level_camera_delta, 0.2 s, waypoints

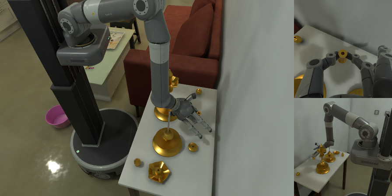R 238 851 626, 73 67 12, 16 0 -99, 12, tips 0 -21 175, 30 109 169, 0 15 177, -30 112 167. Base. Camera 1672, -3 74 67, 100 4 0

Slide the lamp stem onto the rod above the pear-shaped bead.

R502406471499522501488t500517493i500495504m500473487r500487507 B501500501
